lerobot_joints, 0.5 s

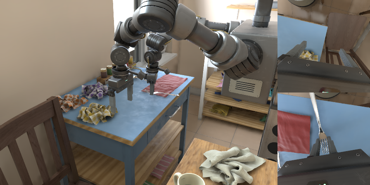R joints 98 -10 -111 73 -71 13 -28, 529 43 805, 0 0 -100, -36 93 0, 24. L joints -40 134 27 112 -57 22 144, 468 426 922, 0 0 -100, 0 100 0, 110. Torso joints 630. Base. Camera -41 1144 1385, 46 -78 -43, -86 -51 -1
{"right_j1.pos": 97.8, "right_j2.pos": -9.5, "right_j3.pos": -110.7, "right_j4.pos": 73.0, "right_j5.pos": -70.7, "right_j6.pos": 13.5, "right_j7.pos": -27.6, "right_grip.pos": 22, "left_j1.pos": -39.9, "left_j2.pos": 134.4, "left_j3.pos": 26.5, "left_j4.pos": 111.7, "left_j5.pos": -57.0, "left_j6.pos": 22.1, "left_j7.pos": 143.7, "left_grip.pos": 100, "t1.pos": 630.2, "forward.pos": 0.0, "left.pos": 0.0, "turn_left.pos": 0.0}

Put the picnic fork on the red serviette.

{"right_j1.pos": 97.3, "right_j2.pos": -2.4, "right_j3.pos": -111.1, "right_j4.pos": 72.4, "right_j5.pos": -71.3, "right_j6.pos": 13.3, "right_j7.pos": -25.9, "right_grip.pos": 16, "left_j1.pos": -40.0, "left_j2.pos": 134.3, "left_j3.pos": 26.5, "left_j4.pos": 111.7, "left_j5.pos": -56.9, "left_j6.pos": 22.0, "left_j7.pos": 143.7, "left_grip.pos": 100, "t1.pos": 630.3, "forward.pos": 0.0, "left.pos": 0.0, "turn_left.pos": 0.0}
